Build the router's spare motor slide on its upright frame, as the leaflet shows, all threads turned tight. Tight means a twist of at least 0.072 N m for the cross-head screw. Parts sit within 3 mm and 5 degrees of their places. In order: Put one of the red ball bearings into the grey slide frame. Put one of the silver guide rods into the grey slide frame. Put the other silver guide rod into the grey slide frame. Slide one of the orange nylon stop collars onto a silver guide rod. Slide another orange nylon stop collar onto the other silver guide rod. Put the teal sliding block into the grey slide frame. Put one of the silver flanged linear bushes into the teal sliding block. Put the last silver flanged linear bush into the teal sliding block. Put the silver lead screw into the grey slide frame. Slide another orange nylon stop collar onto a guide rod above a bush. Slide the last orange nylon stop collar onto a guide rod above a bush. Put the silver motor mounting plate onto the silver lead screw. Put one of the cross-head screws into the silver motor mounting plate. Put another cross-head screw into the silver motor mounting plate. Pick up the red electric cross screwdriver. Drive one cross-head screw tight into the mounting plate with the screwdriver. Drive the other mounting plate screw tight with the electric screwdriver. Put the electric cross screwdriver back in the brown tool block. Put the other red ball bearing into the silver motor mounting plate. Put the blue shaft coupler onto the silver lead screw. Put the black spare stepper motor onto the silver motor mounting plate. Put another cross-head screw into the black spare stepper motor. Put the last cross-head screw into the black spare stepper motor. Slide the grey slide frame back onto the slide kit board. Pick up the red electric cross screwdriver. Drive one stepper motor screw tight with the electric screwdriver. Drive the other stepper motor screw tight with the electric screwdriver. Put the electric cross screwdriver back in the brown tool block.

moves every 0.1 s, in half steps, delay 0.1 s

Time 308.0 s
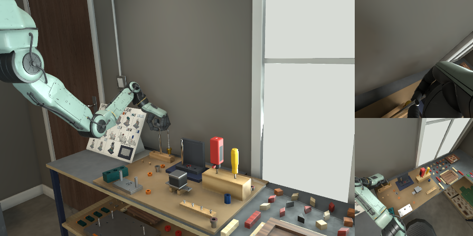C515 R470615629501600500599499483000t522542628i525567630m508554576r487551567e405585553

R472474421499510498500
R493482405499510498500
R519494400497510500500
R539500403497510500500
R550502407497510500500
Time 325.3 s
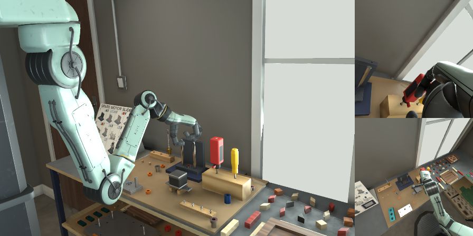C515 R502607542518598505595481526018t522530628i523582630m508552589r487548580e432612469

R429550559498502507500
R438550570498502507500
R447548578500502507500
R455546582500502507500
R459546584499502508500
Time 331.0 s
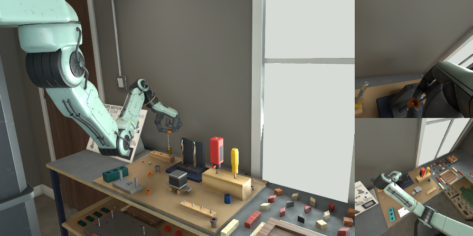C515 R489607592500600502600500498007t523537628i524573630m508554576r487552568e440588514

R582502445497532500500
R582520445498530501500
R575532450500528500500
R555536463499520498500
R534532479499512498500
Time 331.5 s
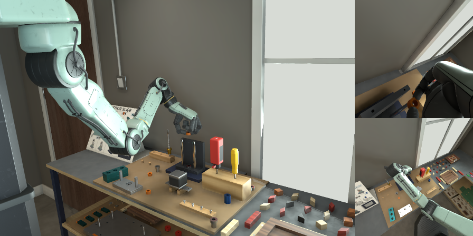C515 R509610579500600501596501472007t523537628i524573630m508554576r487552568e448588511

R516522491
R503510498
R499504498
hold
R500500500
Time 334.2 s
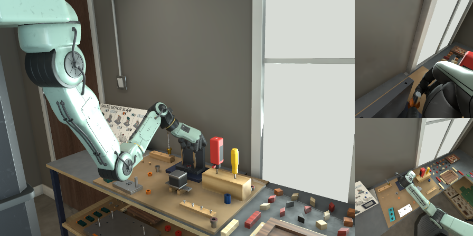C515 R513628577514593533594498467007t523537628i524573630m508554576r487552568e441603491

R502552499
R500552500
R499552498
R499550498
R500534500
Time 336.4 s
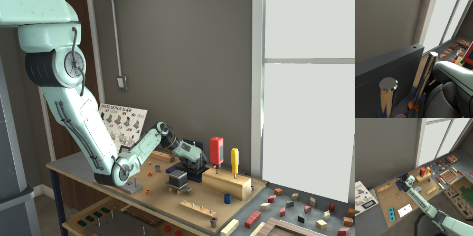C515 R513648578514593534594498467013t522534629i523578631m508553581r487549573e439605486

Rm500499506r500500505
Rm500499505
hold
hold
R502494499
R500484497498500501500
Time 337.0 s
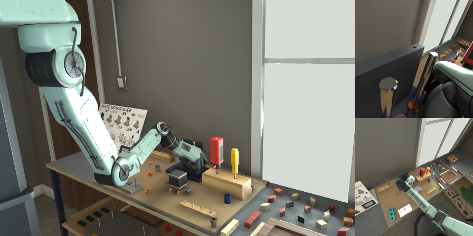C515 R513648578514593534594498467012t522534629i523578631m508552589r487549579e439605486

R496456488492498503500
R491428479488498504500
R492410473485498506500
R499406473480498507500
R520406477479498509500
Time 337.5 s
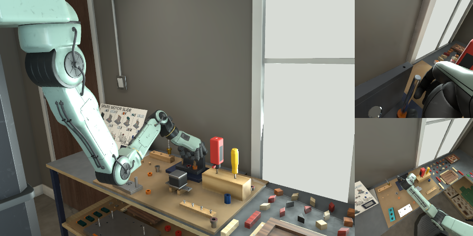C515 R512630572511596526595498468012t522534629i523578631m508553589r487549579e441603490

R541410484477498510500
R560420490479498509500
R574432494480498507500
R576452495482498506500
R569472495484498505500
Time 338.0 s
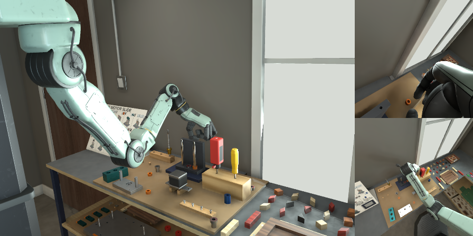C515 R526609568503600507595499470012t522534629i523578631m508553589r487549579e456591504

R552488498487500502500
R534492499493500500500
R516496498
hold
R500500500500500500500
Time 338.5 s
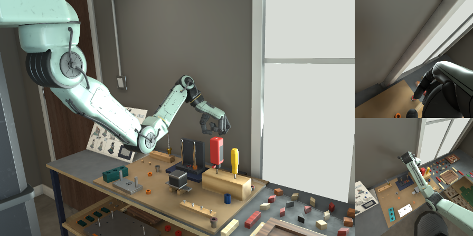C515 R536606567501600499596499471012t522534629i523578631m508553589r487549579e462585507

hold
hold
hold
Rt500497505i499505506
Rt500485515i497519516
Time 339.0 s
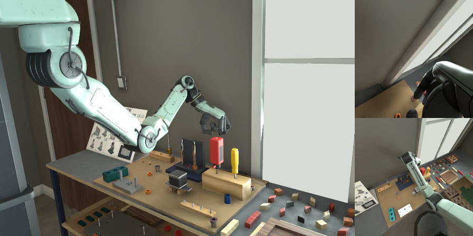C515 R536606567501600499596499471013t522534629i523579631m508553589r487549579e462585508

Rt501468519i496535517
Rt501464513i498534510
Rt497471503i500524500
hold
Rt497493499
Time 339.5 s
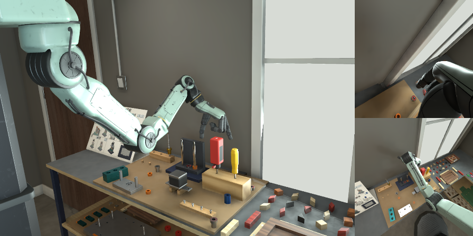C515 R536606567501600499596499471076t521491648i519621650m508553589r487549579e462585508

hold
hold
Rt500502501i499500500
Rt500505501i500497500
Rt500508501i500494500
Rt500509501i500491500
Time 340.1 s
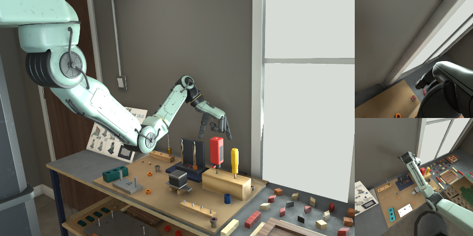C515 R536606567501600499596499471075t519491648i519617650m508553589r487549579e462585508

Rt500510500i500491499
Rt500510500i500490500
Rt500510500i500490500
Rt500510500i500490500
Rt500511500i500490500
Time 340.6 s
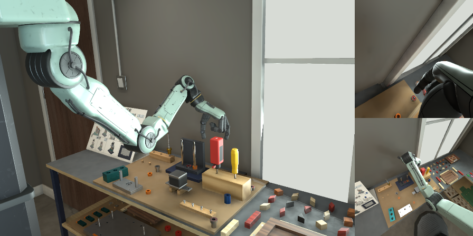C515 R536606567501600499596499471053t520505649i519602650m508553589r487549579e462585508

Rt500510500i500490500
Rt500510500i500489500
Rt500510500i501489500
Rt500510500i500494500
Rt500510500i500495500
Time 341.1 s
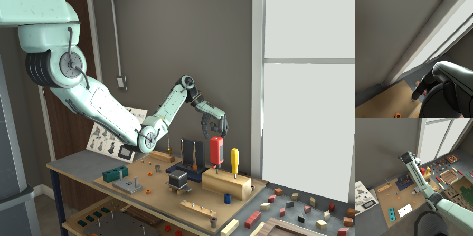C515 R536606567501600499596499471026t519523649i520584650m508553589r487549579e462585508

Rt500501499i500495499
Rt500499500i500498500
Rt500502500
Rt500503500i500499500
Rt501507499i501494499m500500498r500500498
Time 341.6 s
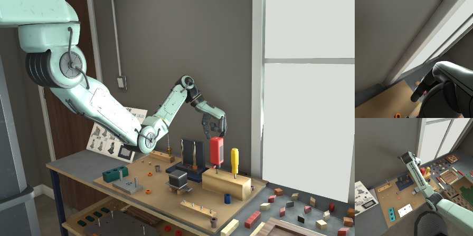C515 R536606567501600499596499471019t519529649i520581650m508553589r487549579e462585508

Rt500502500i500501500m499500501r500500501
Ri500502500r500500501
R504502499
R536518495491498502500
R568536491484498505500
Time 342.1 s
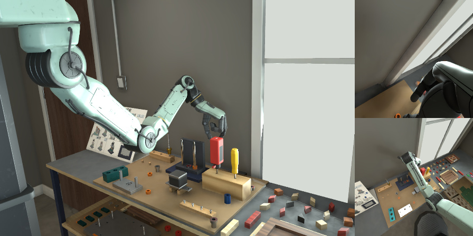C515 R537607567500600498596499471015t520531649i521580650m508553590r487549580e463584508

R563562484480498507500
R537584477480498507500
R513594470479498506500
R495592471481496505500
R491592472484496502500
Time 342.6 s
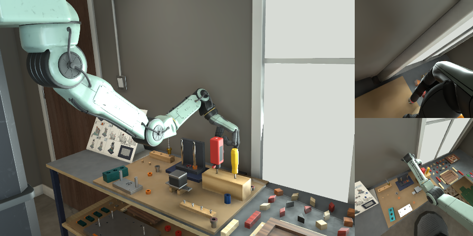C515 R548627560494597478596500473016t520531649i521580650m508553590r487549580e469579509

R492588473485498504500
R494568479488498504500
R498540487493500500500
R498518494497500500500
hold
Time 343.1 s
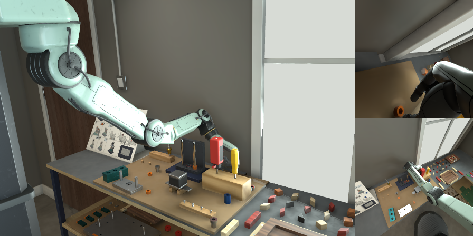C515 R547645554491594467597500474016t520531649i521580650m508553590r487549580e469579509

R500500500
hold
R500502500
R500512500
R499524498
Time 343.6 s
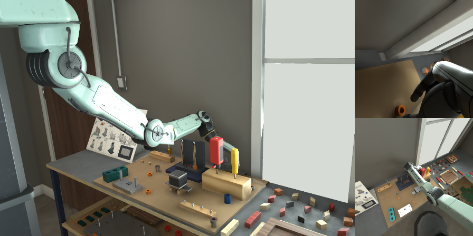C515 R547646554491594467597500475016t520531649i521580650m508553590r487549580e469579509

R499526498
R499522498
R500518500
R500516500
R500510500
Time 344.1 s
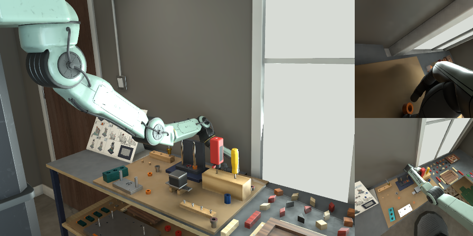C515 R546652554491594467597500475016t520531649i521580650m508553590r487549580e469578510

hold
hold
Rt501504500i500499500
Rt500506500i500497501
hold
Rt501505500i501495500
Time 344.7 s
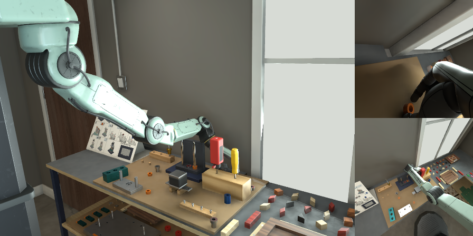C515 R547652554492594468597500475011t519535649i520579650m508553590r487549580e470578510

Rt500504500i501493500
Rt500504500i501493500
Rt500505500i501492499
Rt500502499i501493498m500500499
Rt501506498i502490497m500500497r500500497
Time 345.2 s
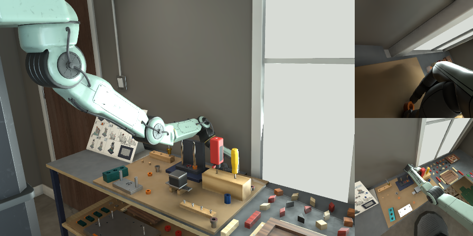C515 R547652554492594467597499475005t519540649i520576652m507553590r487549580e470578510

Rt501507497i502489496m500500496r500500496
Rt501509498i502489497m500500496
Rm500500496r500500497
Rm500500496r500500497
Rt500508498m500500496r500500497
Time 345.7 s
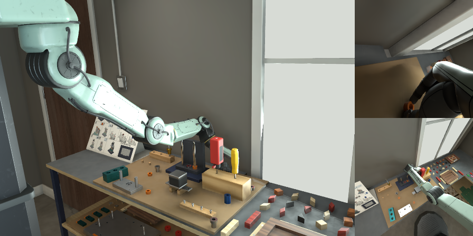C515 R547652554492594467597499475005t520540649i521575651m508553584r487549575e469578510

Rm500500496r500501497
R497506500m500500496r500501497
R497502500
R497488502t501508498m500500497r500501497
R500464507
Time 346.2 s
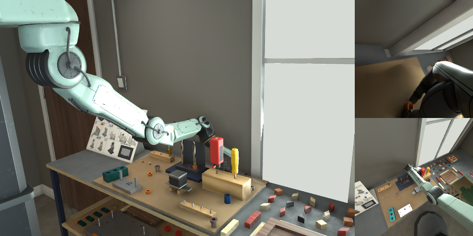C515 R546651554492594467597500475005t519539649i521574651m508553578r487550570e469578510

R505436516t501506498i501493498m500501498r500501498
R505418526t500504499i500495499m500500501r500500501
R500410533t500505499i500494499m500500503r500500502
R489408536t501507498i501493498r500499503
R475418534i501492498r500500501
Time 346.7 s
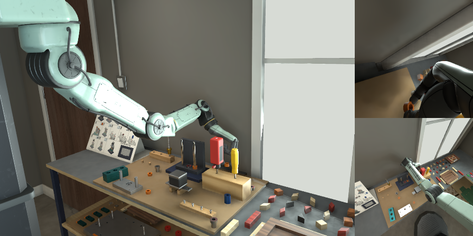C515 R547632561492594468597500475006t520539649i521574651m508553579r487551570e470575513

R464436532t500508498
R464454525t500509498i501491498m500500499r500501498
R472470516m500500498
R484482509m500500497r500501498
R495492504t500507498
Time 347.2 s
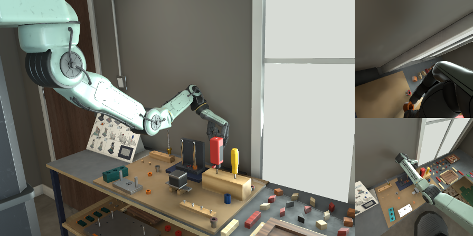C515 R538618567492594468597500475005t520539649i521574651m508553578r487551569e467572518

Rt501505499i501494498m501500500
Rt501504499m500500503r500499502
Rt501505499i501495499m500499504r500498503
R500502500r500498503
Re500494500
